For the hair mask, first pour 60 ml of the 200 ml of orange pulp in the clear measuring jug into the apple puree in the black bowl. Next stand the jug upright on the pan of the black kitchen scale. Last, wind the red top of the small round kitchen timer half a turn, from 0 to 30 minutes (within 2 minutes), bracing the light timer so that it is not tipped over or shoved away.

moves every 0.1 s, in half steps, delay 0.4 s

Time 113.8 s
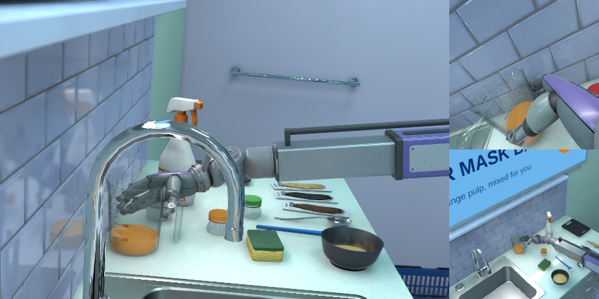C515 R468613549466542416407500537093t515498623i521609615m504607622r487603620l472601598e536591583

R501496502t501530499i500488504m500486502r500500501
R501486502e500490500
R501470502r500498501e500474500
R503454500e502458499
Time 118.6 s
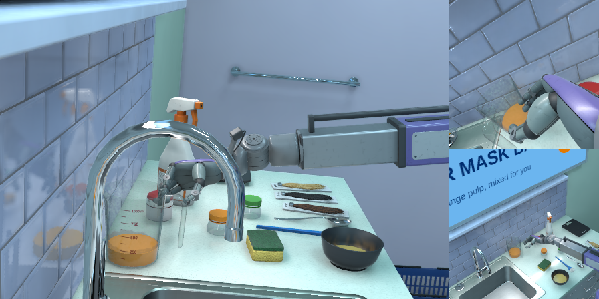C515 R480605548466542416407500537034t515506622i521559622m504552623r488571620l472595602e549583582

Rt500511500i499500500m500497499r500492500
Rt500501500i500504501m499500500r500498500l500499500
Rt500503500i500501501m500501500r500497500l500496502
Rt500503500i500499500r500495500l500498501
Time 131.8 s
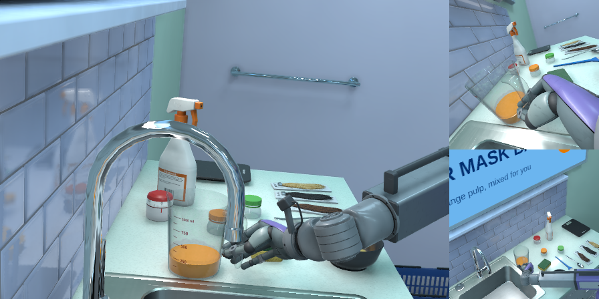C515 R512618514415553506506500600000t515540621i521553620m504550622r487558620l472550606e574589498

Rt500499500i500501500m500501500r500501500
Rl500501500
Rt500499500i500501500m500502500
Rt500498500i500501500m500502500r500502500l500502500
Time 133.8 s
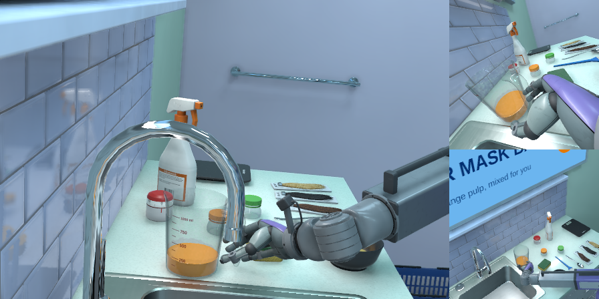C515 R512618514415553506506500600056t515513622i521588622m504581623r487582620l473583606e574589499

R526492500
R545486503499498498500t500497500i500503500m500503500l500503499
R559480505498496497500t500495500i500505500m500505500r500505500l500505499
R554476511498492494500t500497500i500503500m500502500r500502500l500502499
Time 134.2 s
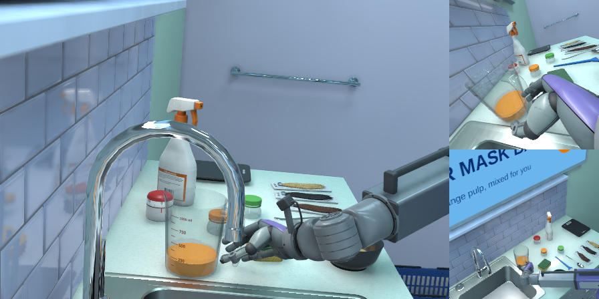C515 R512618514415553506506500600053t515513622i521582623m504581623r487582620l473583606e574589499

R527476522494482489500t500495500i500504500m500505500r500505500l500504499
R500476533491472485500t500498500i500502500m500502500r500502500l500502499
R487476538489466483500t500495500i500505499m500505500r500505500l500504498
R487476538491464482500t500498500i500502500m500502500r500502500l500502499
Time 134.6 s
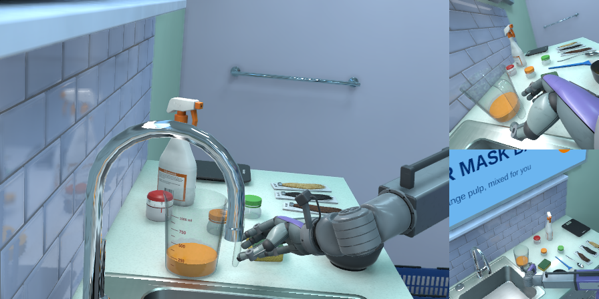C515 R519615514416554504505501600059t515510622i521585623m504585623r487585620l473586605e582586500

R487476538491464485500t500495500i500504499m500505500r500505500l500502499
R487476538492464486500t500498500i500501500m500502500r500502500l500499501
R488476537491462489500t500495500i500504499m500505500r500505500l500501500
R488478537491462489500t500498500i500502500m500502500r500502500
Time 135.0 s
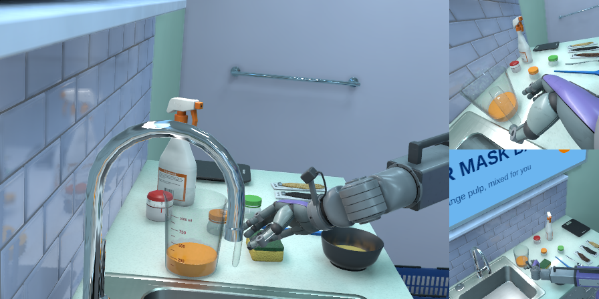C515 R522611520423562485486507599070t515505622i521590623m504590623r487590620l472591603e587578512

R488480537490462490500t500495500i500505499m501505500r500505500l500506497
R485482537489462493500t500498500i500502500m501502500r500502499l500504498
R484484535492462496500t500495500i500505499m500505500r500505499l500505498
R483486533492464499500t500498500i500502500m500502500r501502500l500502499
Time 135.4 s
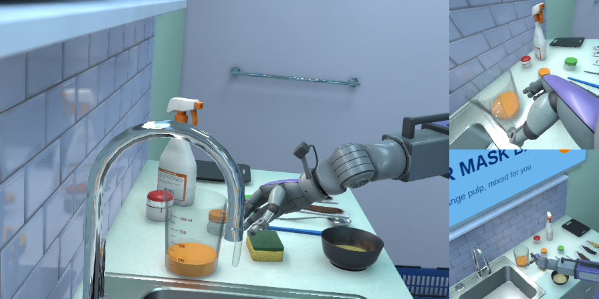C515 R519607526436568463462515591078t515501622i521593622m503594623r487595620l472592603e586570529

R480488530490466500500t500495500i500505499m500505500r501503500l500503498
R480492530490468503500t500498500i500502499m500502500r500502500l500501499
R478496530491468505500t501495500i500504499m500505500r500505500l500503498
R478500530489470506500t501498500m500502500r500503500l500502499
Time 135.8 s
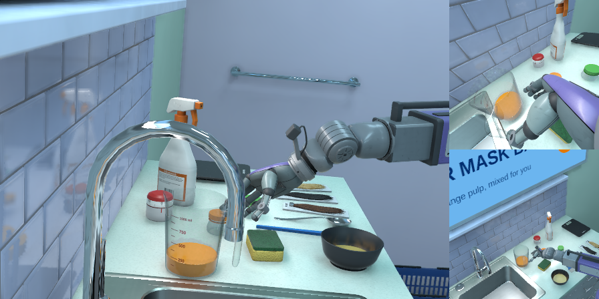C515 R516604532452567444441523578086t515497622i521598621m504598623r487599619l472597601e584565546

R475500530491472507500t500495499i500505498m500505499r500505499l500504498
R475502527490472510500i500503499l500502499
R476504524490472510500t500494498i500506497m500506498r500506497l500505497
R474506522489470511500t500497499i500502499m500503499r500502499l500502499
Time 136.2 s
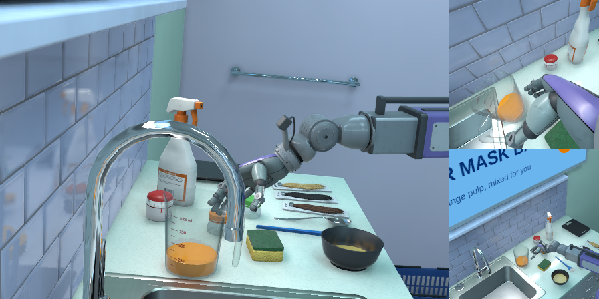C515 R512603537465562430425526561093t515492622i522601620m504603623r488603619l472600599e578565560

R472506522490470513500t500495498i500505497m500505498r500505498l500505497
R470506520489470516500t500498499i500501499m500502499r500501499l500502499
R471508518488468517500t500496497i500504497m500504497r500504497l500504497
R471506515486468518500t500499499i500501499m500501499r500501499l500501499
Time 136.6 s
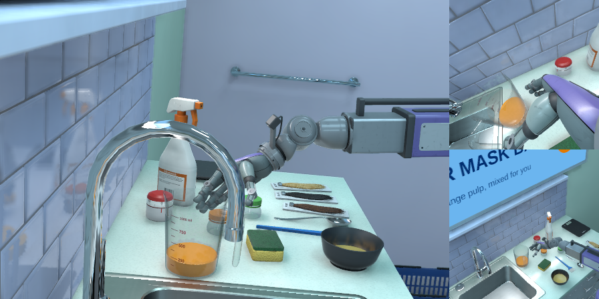C515 R508603541474556421415525546093t515488621i522606618m504607622r487607618l472603597e571569572

R470506513486468518500t499497498i500504498m500504498r500504498l500504497
R471506512486468521500t499494497i500506496m500506496r500506496l500506495
R471504512486468521500t498490496i499509493m500509493r500509494l499507494
R474504512486470521500t499489492i499511491m500508493r500511492l498509491
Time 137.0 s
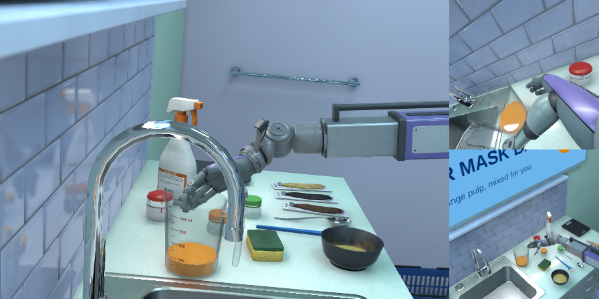C515 R502605545489547412404518522093t515484619i522610615m504612619r487612615l472608594e561575583

R477502516486474521500t501488491i500511491m500508493r500511491
R481498517487478520500t502490491i500510492m500509492r500507494l498507492
R488496514491484515500i500506495m500508493r500506494
R495496509495490509500l499503495
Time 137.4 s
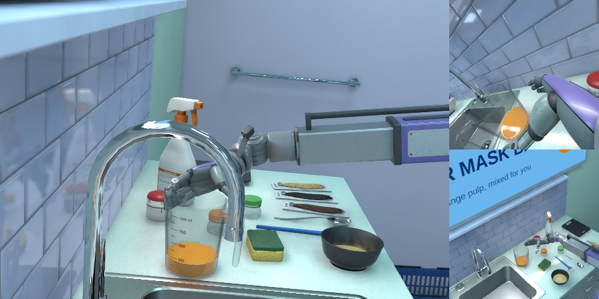C515 R497606546501539408400507501093t514478616i522616611m504618615r487618612l472613590e549583592

hold
R501498502498500501500
hold
hold
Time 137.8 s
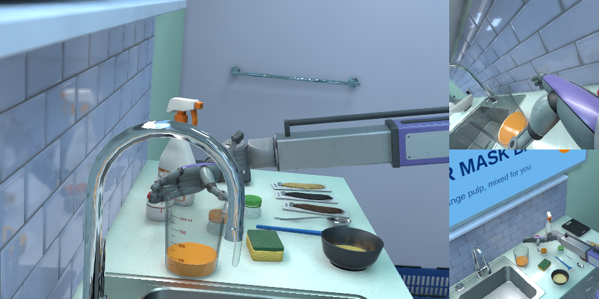C515 R492606549512532406401493485093t515465606i521629601m504629605r487630602l469622580e538590599

hold
hold
R503496500
R504496499
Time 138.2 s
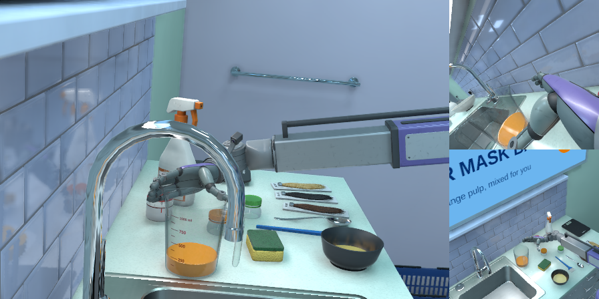C515 R492606550512531406402492484093t515465606i521629600m504631604r487631600l468623578e537591600

hold
R504496499
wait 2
R505504486
R510512470500504500500m500500501r500500501
R512520450500506500500
R515522438500506500500t500502501i500497502m500499501r500499501l501498502
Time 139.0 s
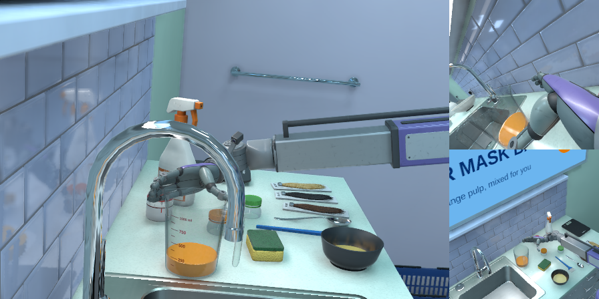C515 R492606549512531406402492484093t515465606i521629600m504631604r487631600l468623578e538591600

R513522435t500501501i500499501r500497502l501498503
R511520439t500505504i500497502m500497501r500495504l501497505
R506512452t500503502i500498502m500496503l500500501
R506506462t500502501i500499501m500499500r500495504l501498503
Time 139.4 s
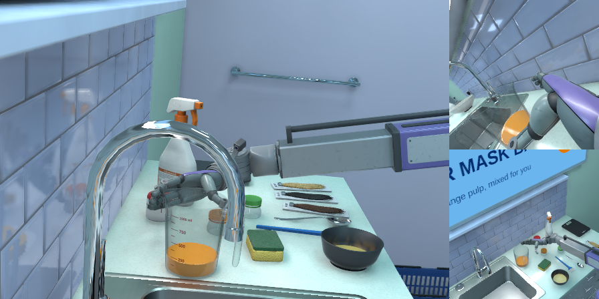C515 R494609542510531405401492487093t515465606i521629601m504631605r487631601l469623578e540593595

R506502472t500508505i500496503m500498501l501497503
R506500478t500502501i500498502m500499502
R505500486t500502502i500496504m500497504r500499501
R502498496m500497504
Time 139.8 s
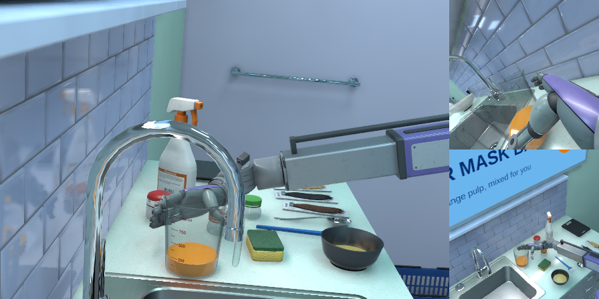C515 R495613531509531405401492488093t515468609i521626603m504627607r487626605l469620582e542597584

Rt500506503i500498501m500500499r500498502l501499502
Rt501500500i500498501m500498501r500500501l500501500
Rt500499499l500500501
Ri501500500m500496504r500497502
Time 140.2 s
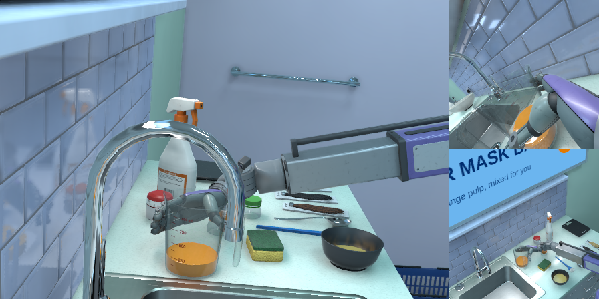C515 R495614527509531405401492488093t515472611i521623606m504625609r487623607l470617585e542597580

Rm500496504r500493504l501496504
Ri500501500m500495504r500493505l501495505
Rm500495504
Rm500495504r500496503l500496504
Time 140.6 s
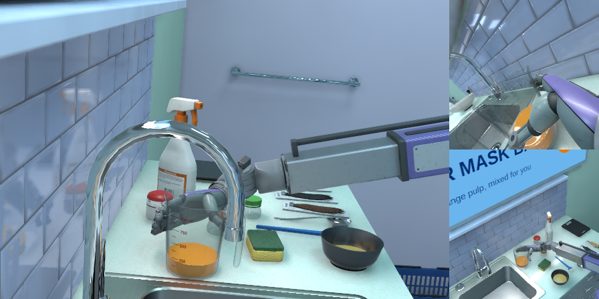C515 R495614527509531405401492488093t515473612i521621607m504623610r487623608l470617586e542597580

Rm500495503r500494503l500496504
Rm500494503r500494504l500496504
Rm500494503r500495503l500495503
Rm500495503r500496503l500496503
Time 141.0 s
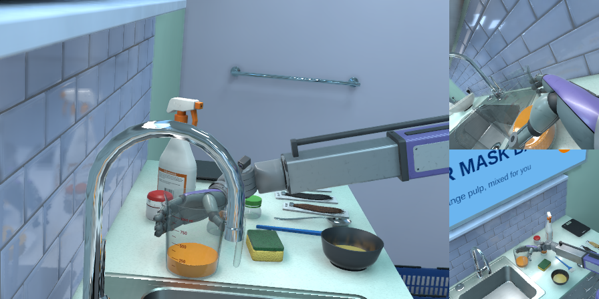C515 R495614527509531405401492488093t515472611i521623607m504617616r488616613l471612590e542597580

Rm500496503r500493502l500496503
Rt500504503i500495503m500499500r500502498l500501499
Rt501514508i500490505m500497500
Rt501524511i500486506m500494500r500505498
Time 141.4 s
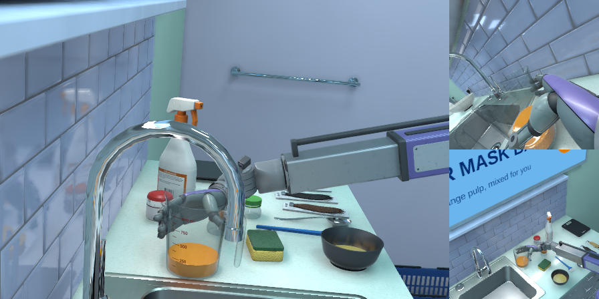C515 R495614527509531405401492488093t515472611i521623607m504611619r488609617l471606595e542597580

Rt501526509i500488505m500493501r500498501
Rt501521506i500488505m500492502r500497501l500499500
Rt501523505i500487506m500490503r500496502l500496503
Rt500526503i500486506m500489503r500498501l500495503
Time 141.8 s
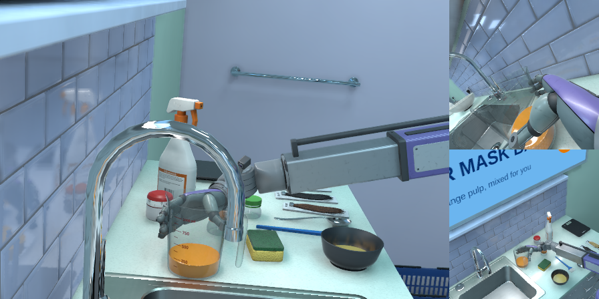C515 R495614527509531405401492488093t516480618i521616610m504608620r488610616l471606595e542597580

Rt500529502i500484506m500487502l500495503
Ri500484506r500498501l501496502
Rt501530503m500488502
Ri500486505r500493502
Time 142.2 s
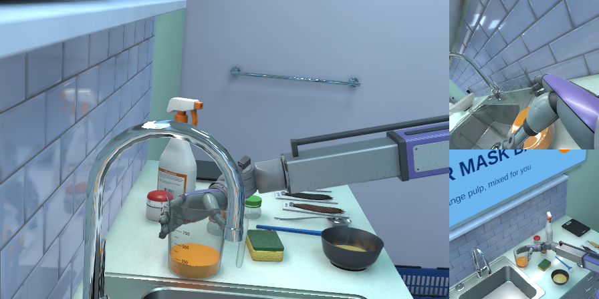C515 R495614527509531405401492488093t516486621i521612613m504605622r488607618l471605596e542597580

hold
hold
R502486503
R502476506
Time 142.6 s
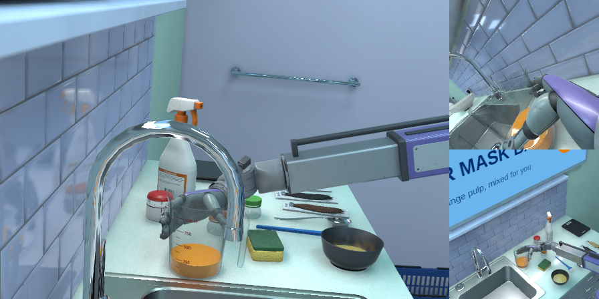C515 R495614527509531405401492488093t515485620i521612614m504604622r488605619l472600599e542597580

R502468509
R503468508
R505476506
hold
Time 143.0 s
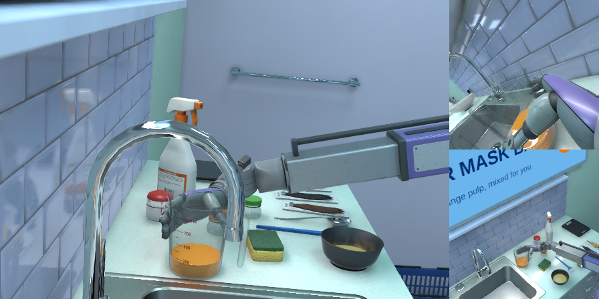C515 R495613527509531405401492488093t515486620i521612614m504604623r487602620l472600599e542597580

Rt502530502i499485505r501495501
R501496502
hold
hold
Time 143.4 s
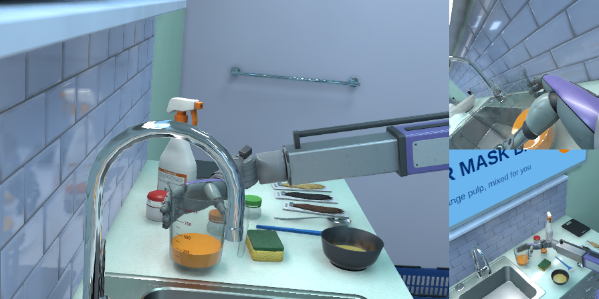C515 R495608528509531405401492488093t515486621i521612613m504605623r487603620l472600599e543592581

R511480494497506500500
R520462487496510501500
R534438476494518502500
R544424469495524504500t499529501
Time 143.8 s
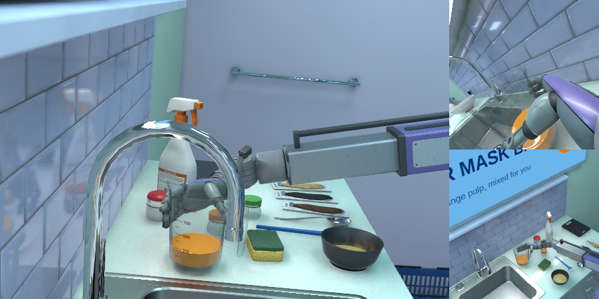C515 R495608528509531405401492488093t516487621i521613613m503605623r487603619l472600599e543592581

R555414460494530505500
R560412456492534506500
R563414454491534505500
R563416454491534505500r501493502
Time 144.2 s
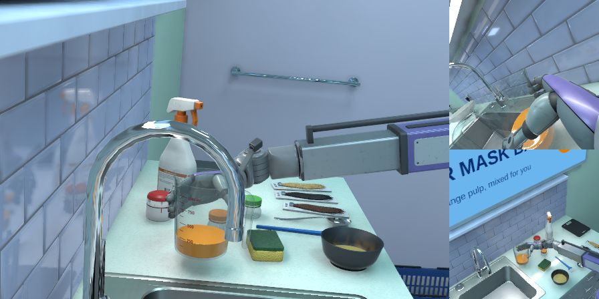C515 R499600525501529404400491497093t516487621i520613613m503605622r487603619l472600599e549588578

R558422458492532506500
R549434465494528505500
R536452475495520504500
R523466484495512504500
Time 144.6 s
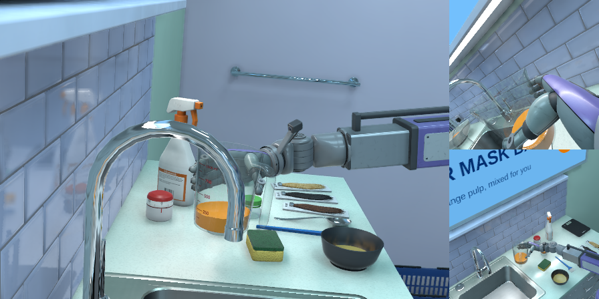C515 R509583516478524406403488520093t516487621i520613613m503606622r487603619l472600599e570576565

R512482493
hold
Rt499528501i500485505r501492502
hold
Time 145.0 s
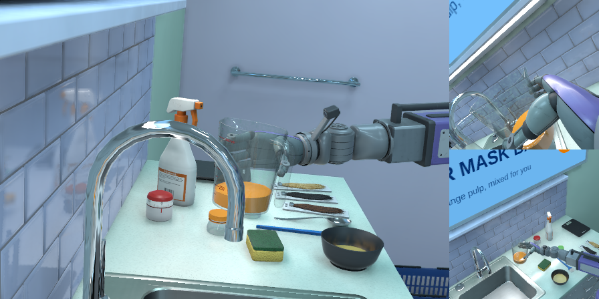C515 R517573510461521410408486536093t516487621i520613613m503606622r487603619l472600599e586568553

hold
hold
hold
hold
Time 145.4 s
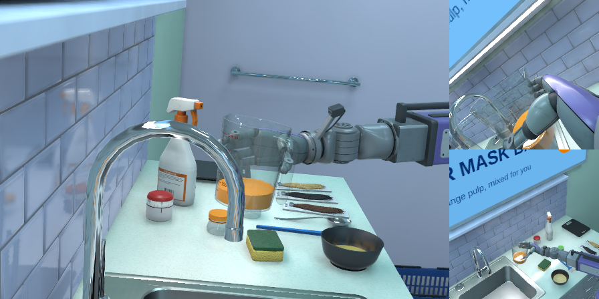C515 R518571509459519411409486538093t516487621i520613613m503606622r487603619l472600599e588567552

R501496502
Rt498528501i500486505m502487501r502491502
hold
hold
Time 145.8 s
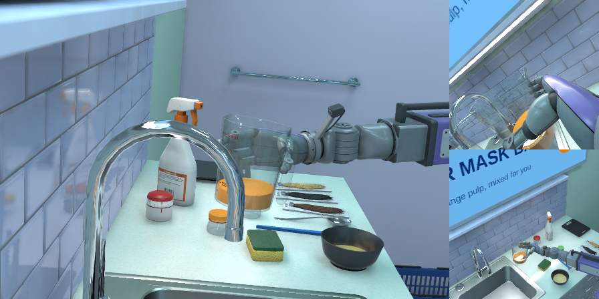C515 R518571509459519411409486538093t516487621i520613613m503606622r487603620l472600599e588567552

R498496507500504500500
R487498525500514500500
R472498555501532502500
R461498583502548503500
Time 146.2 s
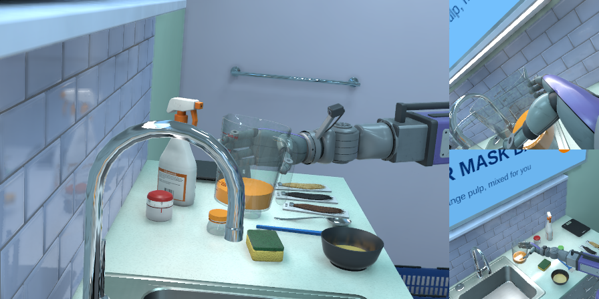C515 R518571509459519411409486538093t515487621i521613613m504606622r487603619l472600599e588567552

R463498589504552502500
R475498572503542500500t499527502m501487502r501490502
R491498540500524500500
hold
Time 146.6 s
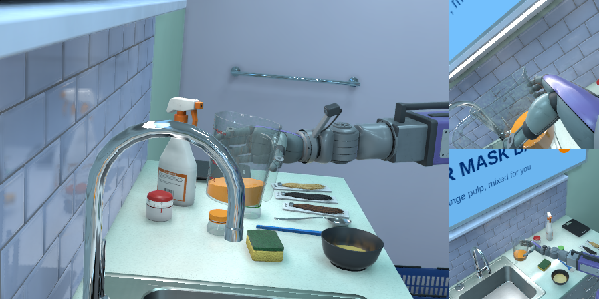C515 R513571516447520417415485551093t515487621i521613613m504606622r488603619l472600599e587567552

hold
hold
hold
R514500499497506500500t501528502i499487505
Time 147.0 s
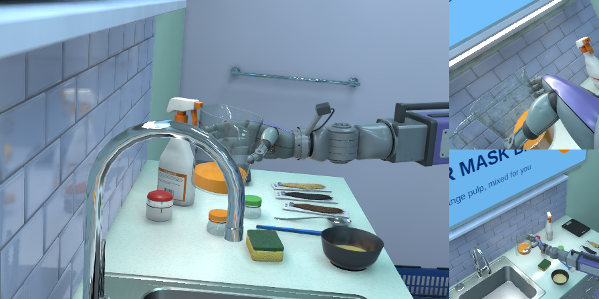C515 R508571529429520433430484569093t515487621i521613613m504606622r487603619l472600599e587567552

R529506498493514498500
R548514493488522497500
R564520491483530498500
R573522489480534500500
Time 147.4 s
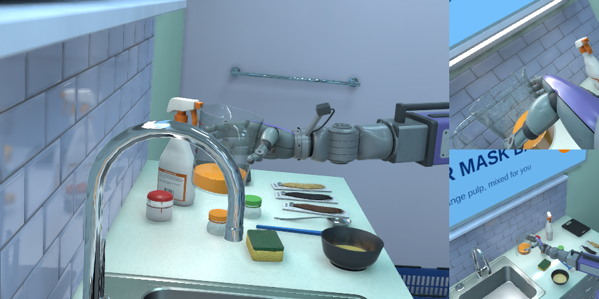C515 R508571528429520433430484570093t515486621i521613613m504605622r487602619l472600599e587567552

R575524490481536502500
R574526488481536502500
R574526488480536503500
R574526488478534502500t500527502i499488505
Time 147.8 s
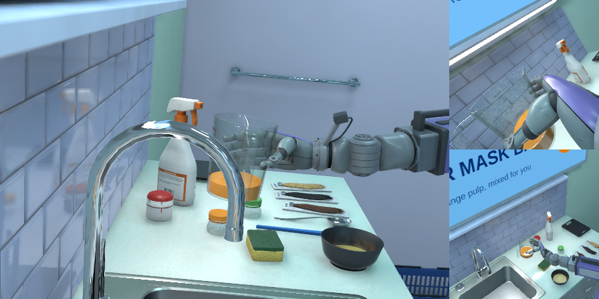C515 R516574528420517442440490580093t515486621i521613613m504605622r487602619l472600599e596569545

R575526490480534503500
R574528491480534503500
R574528491478536504500
R573526489475534504500
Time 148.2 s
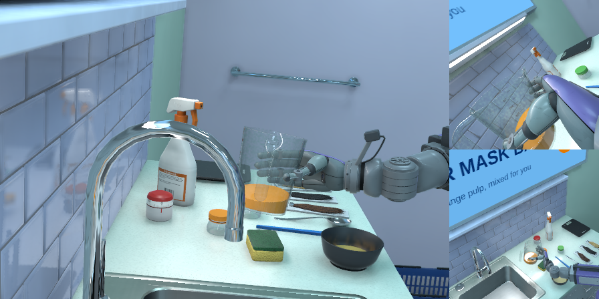C515 R532580526407509465465503594093t516486621i521613613m504605622r487602619l472600599e608574533

R571524491475532507500
R567524491475530507500
R561522493472530509500
R548520496471524512500
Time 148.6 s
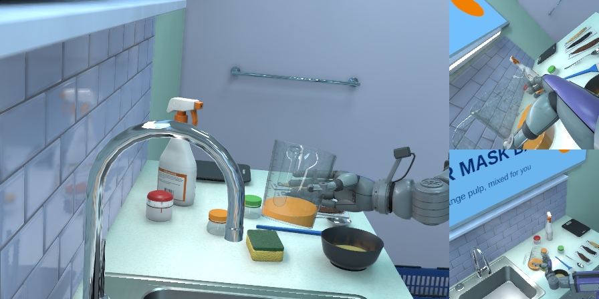C515 R545585525401504484485514598093t515487621i521614613m504605622r487602619l472600599e617578522

R534518499474516515500
R521514501475508520500
R511512504475504520500
R505512506476502518500
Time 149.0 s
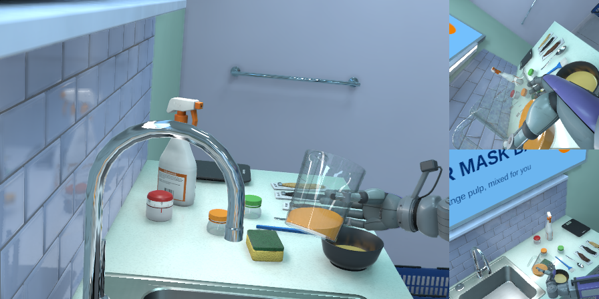C515 R559590524400497507506534594093t516487621i521614613m504605622r487602619l472600599e624580512

R504510505479500519500i498488504m501488501r501490503
R504508505484500515500
R504504505487500510500r501488503
R502502503494500505500
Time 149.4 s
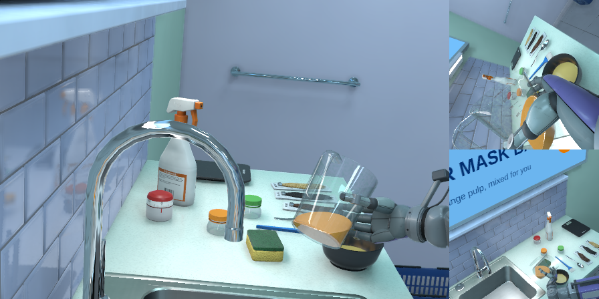C515 R563593524402487514506550586093t516487621i521614613m504605622r487602619l472600599e626583510

hold
hold
R500496503t499526502i500489505m501488502r502489502
hold
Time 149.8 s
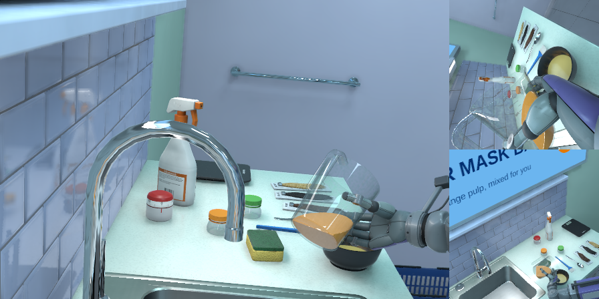C515 R564595525403480516501559581093t516487621i520614613m504606622r487603620l472600599e627585511

R500496503498500501500
R500498503
R495504504494498505500
R492510506489498509500
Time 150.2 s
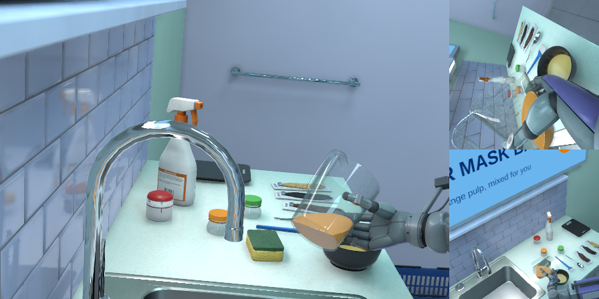C515 R564595525403480516501559581093t516487621i520614613m503606622r487603620l472600599e627585511

R495512506484498512500t498526501
R499512506481500515500
R502510503481500517500
R504508505481500517500
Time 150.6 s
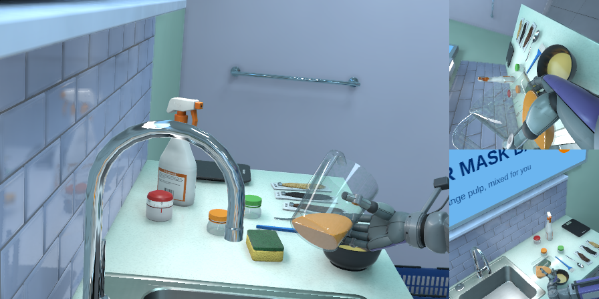C515 R563596525404478516499561579093t516487621i520615613m503606622r487603620l472600599e627585511

R504504505482500516500
R502500506483500513500
R502498506486500511500
R504498505491500507500
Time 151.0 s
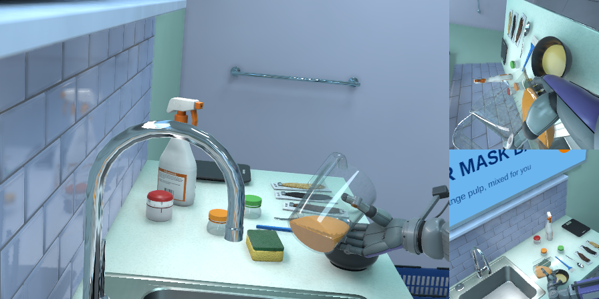C515 R563598526406470519492570571093t516487621i520615613m503606622r487603619l472600599e627588512

R502496503495500506500
hold
R500496503498500501500
Rt497525502
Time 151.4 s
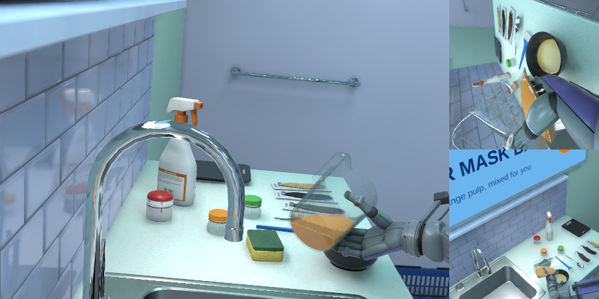C515 R564599527409465522486576563093t516487621i520615613m503606622r487603619l472600599e627589513

hold
R501498502
hold
hold
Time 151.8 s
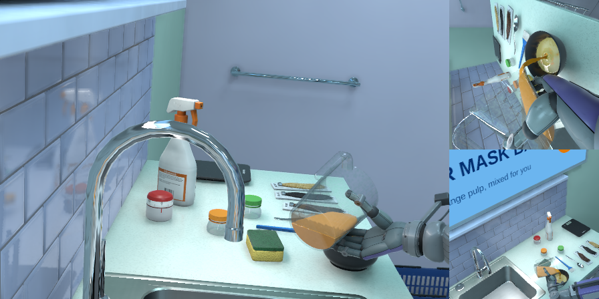C515 R564599527410463523484577562093t516487621i520615613m503606622r487603619l472600599e628590514

hold
hold
hold
hold
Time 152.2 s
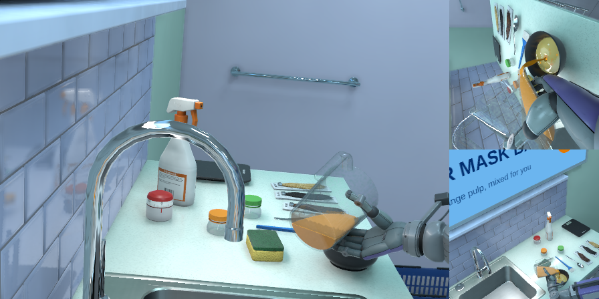C515 R564599527410463523484577562093t515487621i520615613m503606622r487603619l472600599e628590514

hold
hold
Rt499525502i500489504r501488503
hold
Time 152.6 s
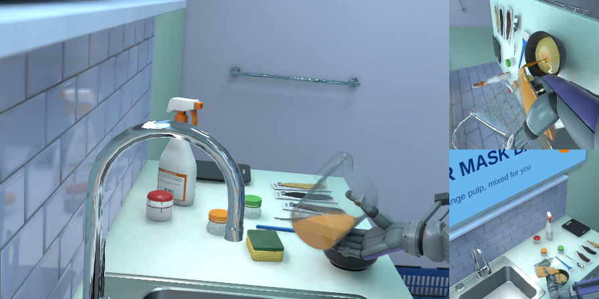C515 R564599527410463523484577562093t514487621i520615613m503606622r487603619l472600599e628590514

hold
hold
hold
hold
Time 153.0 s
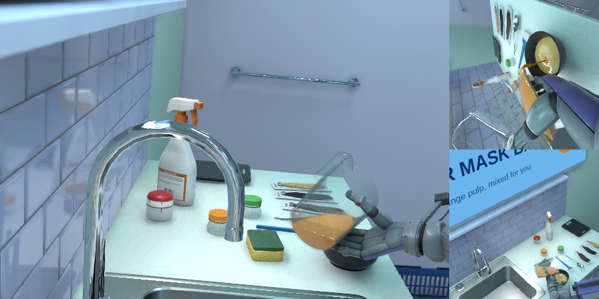C515 R564599527410463523484577562093t515487621i520614613m504606622r487603620l472600599e628590514

R498498501503500498500
R498498501509500493500
R499496498516500488500
R498492497519500483500
